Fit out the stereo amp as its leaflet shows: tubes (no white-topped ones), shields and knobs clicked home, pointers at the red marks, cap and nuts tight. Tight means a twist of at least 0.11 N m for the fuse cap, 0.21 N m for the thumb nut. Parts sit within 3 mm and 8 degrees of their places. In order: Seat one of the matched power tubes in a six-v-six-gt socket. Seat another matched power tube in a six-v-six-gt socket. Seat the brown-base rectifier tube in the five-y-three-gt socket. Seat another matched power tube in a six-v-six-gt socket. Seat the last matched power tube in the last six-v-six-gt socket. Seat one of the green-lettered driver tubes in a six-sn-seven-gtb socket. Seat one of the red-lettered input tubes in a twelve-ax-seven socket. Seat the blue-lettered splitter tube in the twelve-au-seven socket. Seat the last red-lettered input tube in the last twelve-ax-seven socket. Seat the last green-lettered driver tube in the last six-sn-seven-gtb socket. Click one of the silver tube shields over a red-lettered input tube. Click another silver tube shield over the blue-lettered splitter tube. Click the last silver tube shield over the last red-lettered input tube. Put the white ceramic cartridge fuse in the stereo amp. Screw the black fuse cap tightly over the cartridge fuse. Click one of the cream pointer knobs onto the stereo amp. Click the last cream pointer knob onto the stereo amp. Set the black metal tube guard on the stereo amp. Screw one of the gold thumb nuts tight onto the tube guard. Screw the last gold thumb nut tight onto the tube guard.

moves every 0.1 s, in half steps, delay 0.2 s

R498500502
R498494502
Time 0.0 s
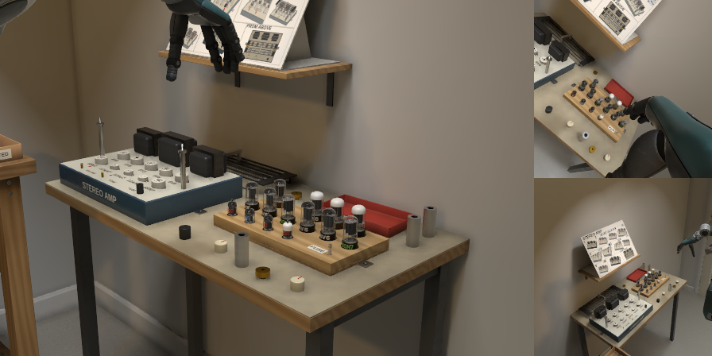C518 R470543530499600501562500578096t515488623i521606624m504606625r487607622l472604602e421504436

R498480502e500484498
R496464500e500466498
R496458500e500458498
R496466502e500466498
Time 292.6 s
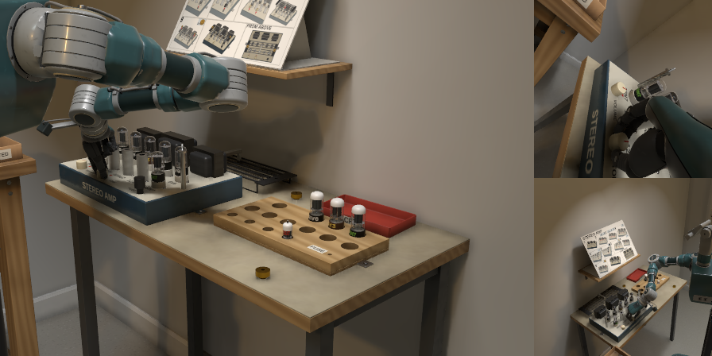C518 R400621642520597515466492594021t513529624i525564625m506564626r490540559l479537556e477559585

R498448500i499507500l500501503e507466507
R496450500t501495501m500505500e508470505
R496456500r500500502l500501502e506474504
R496468500r500500502e504482502
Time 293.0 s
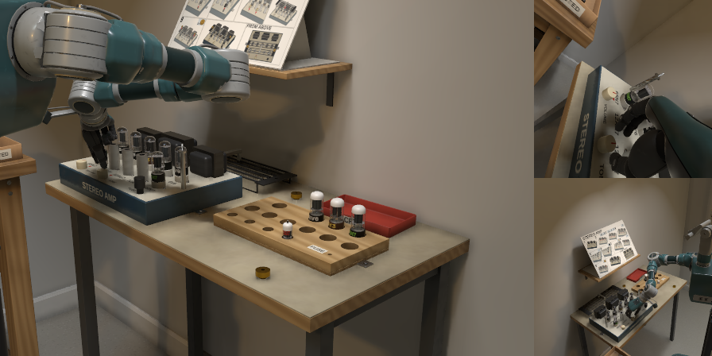C518 R400613642520597516466492594033t514523624i524571625m506571625r491540561l479538557e478554586

Rt501500500r500500502l500501501e502494500
Rr500500502
Rr500500502
hold
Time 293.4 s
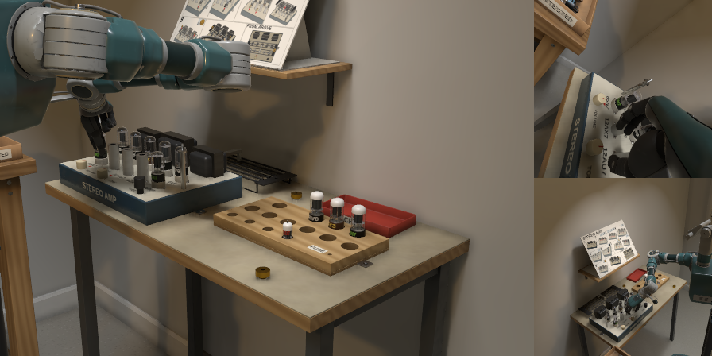C518 R400606642520597516466492594037t514521624i524573625m506573625r491540563l479539559e478551586

Rt500499500i500501501m500499500
Rt500492501i499510502m500490494
Rt500481502i496521502m499478479
Rt500472499i495527498m500473460r500500501
Rt500476497i494521496m501483462
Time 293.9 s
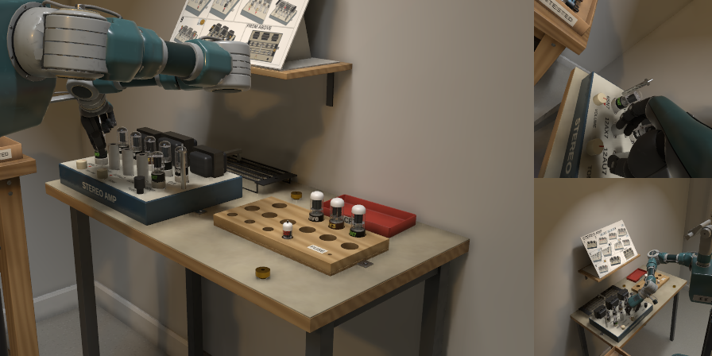C518 R400607642521597515466492594039t515519625i524576626m506569624r491540565l479539559e478551586

Ri495511497m501494477
Rm500500489
Rm500500495
Rm500500497
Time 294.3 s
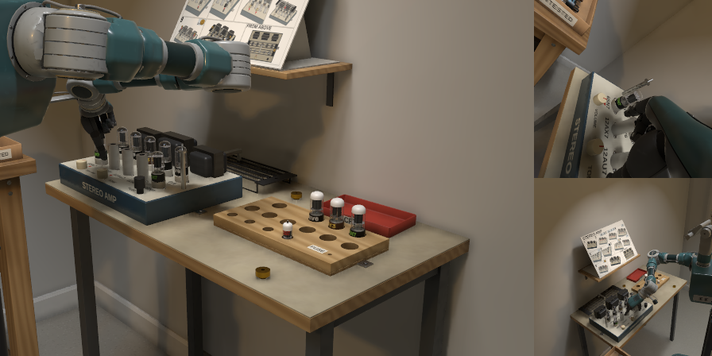C518 R400607642521597515466492594069t515490623i517605624m506543580r491540566l479539559e478551586

Ri500501500
R498498500
Re502500500
Re504504500
R498498498e504510500
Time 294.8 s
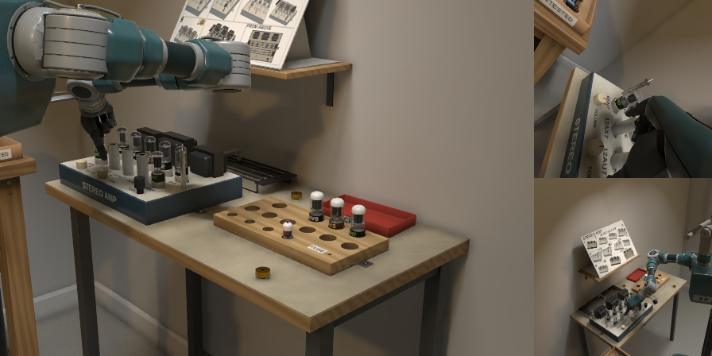C518 R400607642521597515466492594071t515488623i515605624m506543575r491540566l479539559e478551586

Re504512502
R496496500e506512502
Re504514502
Re502516502
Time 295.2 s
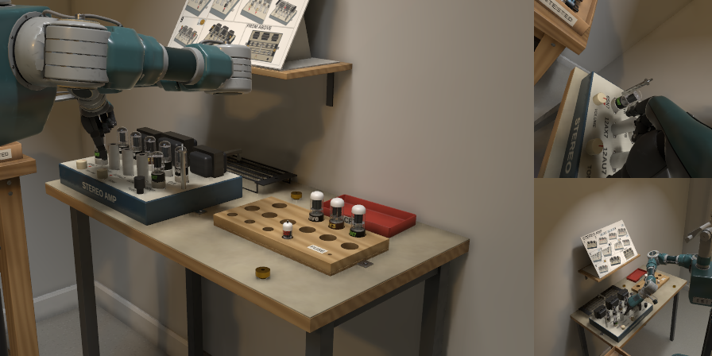C518 R400607642521597515466492594071t515488623i515606624m506543575r491540566l479539559e479552587

R498500500500500500500e504516500
Re504514500
Re504514500
Re504514500
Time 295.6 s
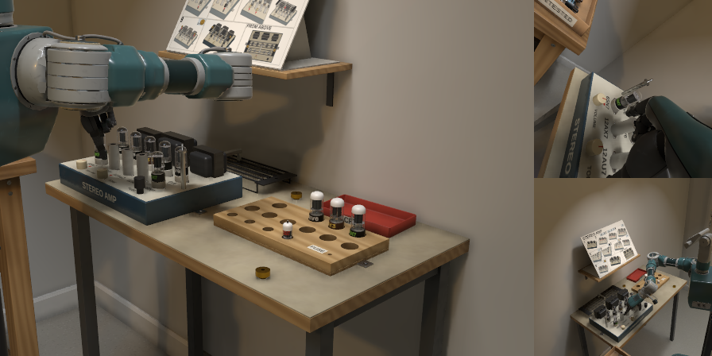C518 R400607642521597515466492594071t515488623i515606624m506543575r491540566l479539559e479556587

Re502512500
R496500500e502510500
hold
hold
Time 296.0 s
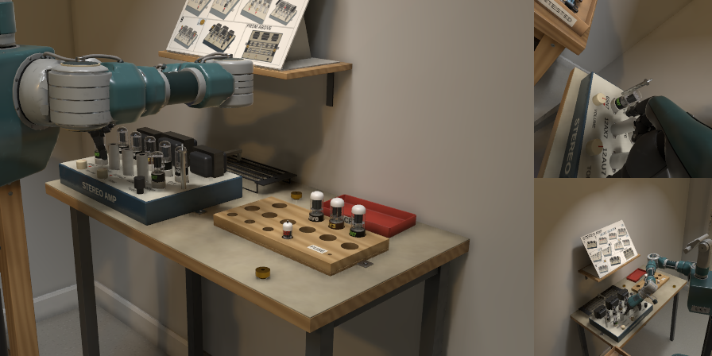C518 R401606642520597516466492594071t515488623i515606624m506543575r491540566l479539559e480559588

hold
hold
hold
hold
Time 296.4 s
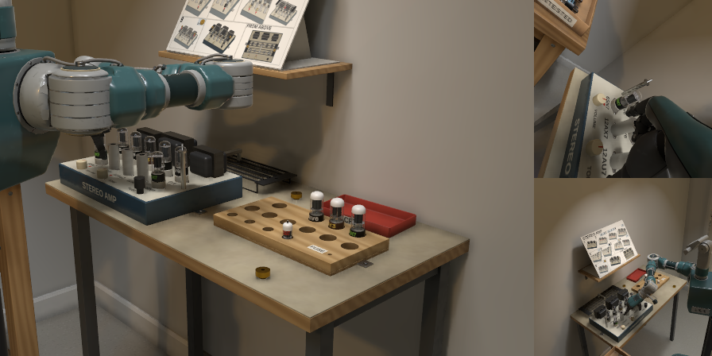C518 R400607642520597515466492594071t515488623i515606624m506543575r491540566l479539559e480559588

hold
R506478502502498498500t500506502i499494502
R517456507502494496500t500512502i499488502
R540452519503488490500t500516501i500485501
R564462529506482482500i500489500
R579474537510476481500t500509499i500491499
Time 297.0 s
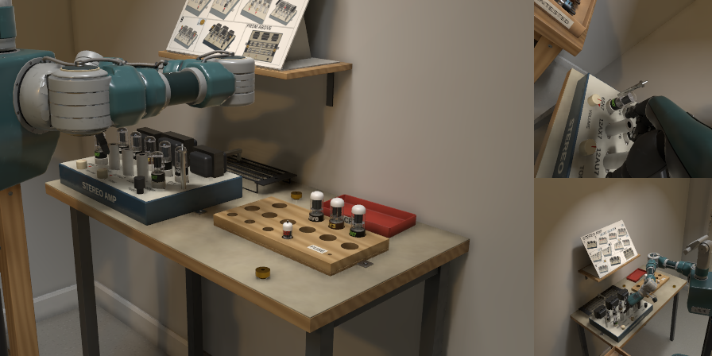C518 R401604643521596517465492593067t515491624i515602625m506543575r491540566l479539559e481556586

R583484539510474481500t500510500i500489500
R585490539510476479500t500513500i500488500e541488447
R581492537512476481500t500512500i500489500e534488449
R570494532511478485500t500502500i500497500m500500499
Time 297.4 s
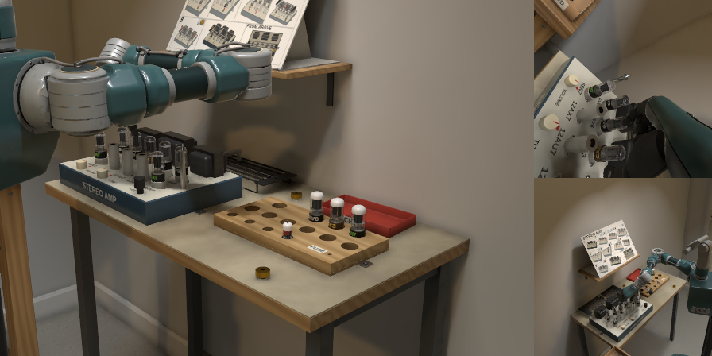C518 R416596650529592525450492587042t515507624i515585625m506543575r491540566l479539559e490552577

R558496525509484487500t501510498i502488498m500500498r499501498l500500498
R550496524509486489500t500501500i500498500m500501500r499500500l500500501
R546500524509486489500t500502500i500497500l500500501
R546504526511490487500t501511498i501489498m500500498r500500499l500500499
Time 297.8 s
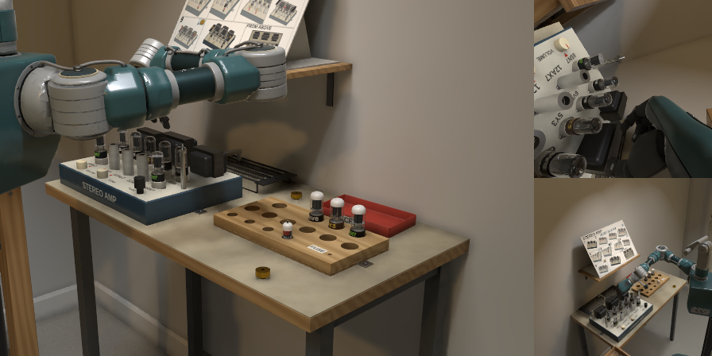C518 R435594659536585538435494576024t515520624i515573625m506543574r490540565l479539559e495550568

R544504528513494485500t500500501i500501500m500500501r500500501l501500500
R541506532515496483500t500497501i499505501m500500501r500500501
R539510535515498483500l500500501e502510498
R537514535515500483500
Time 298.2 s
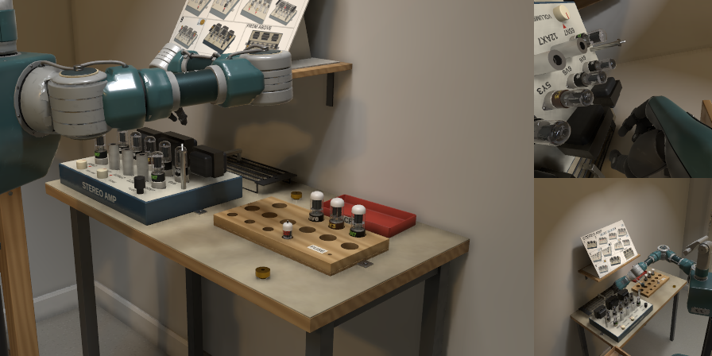C518 R445594666540578548429494570012t516528623i516564624m506543573r490540565l479539559e498552564

R537514535513500483500
R535522533509500491500
R535524533
R534532529
